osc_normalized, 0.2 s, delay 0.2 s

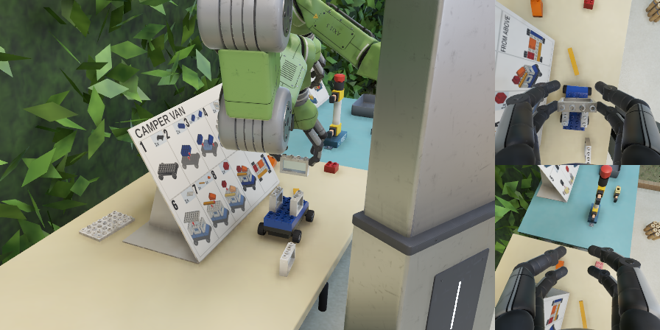R 500 -234 260, 40 -40 -82, -71 -71 0, 32, tips 18 -24 147, 18 24 147, -18 24 147, -18 -24 146. L 289 -46 163, 21 -27 -94, -81 -59 -1, 52, tips 18 34 146, 18 -34 146, -18 -37 147, -18 36 147. Base. Camera -573 688 629, 75 -52 -40, -57 -82 0

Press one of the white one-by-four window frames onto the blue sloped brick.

[0.000, 0.000, 0.000, 0.000, 0.000, 0.000, 0.50, 0.000, 0.000, 0.000, 0.000, 0.000, 0.000, 0.000, 0.000, 0.000, 0.000, 0.000, 0.000, -0.003, -0.004, -0.028, 0.001, 0.008, -0.017, 0.18, 0.000, 0.000, 0.000, 0.000, 0.000, 0.000, 0.000, 0.000, 0.000, 0.000, 0.000, 0.000, 0.000, 0.000, 0.000]
